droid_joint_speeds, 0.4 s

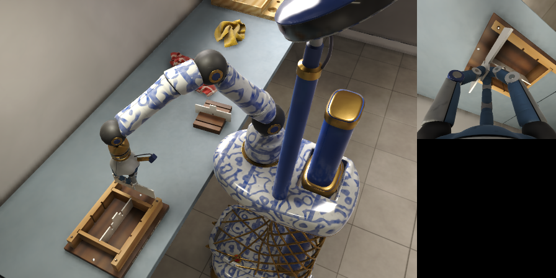R joints -44 31 6 90 -5 62 -39, 389 359 164, -1 -6 -100, -2 100 -6, 0, tips 0 -10 146, 5 4 146, -5 4 146. Torso joints 582. Base. Camera -184 900 1232, 30 -58 -76, -89 -46 -1

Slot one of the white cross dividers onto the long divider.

[-0.19, 0.43, 0.01, -0.63, -0.05, 0.22, 0.20, 0.75, 0.000, 0.000, 0.000, 0.000, 0.000, 0.000, 0.000, 0.000, 0.000, 0.000, 0.000, 0.000, 0.000]
